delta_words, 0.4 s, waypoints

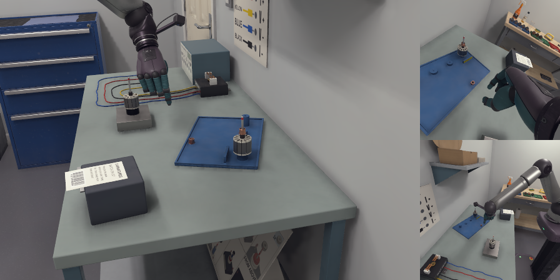R -123 349 1020, 21 98 4, 13 1 -99, 11, tips 15 28 125, 15 66 125, 6 44 74, -10 40 66, -22 39 59. Base. Camera 469, -2 42 91, 100 4 0

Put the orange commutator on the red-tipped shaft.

R right 53 down 26 near 33 tipnear 1 cw 16 tipleft 2 open 1t500500500i500501500m500500500r500500500l500500500 B500500500
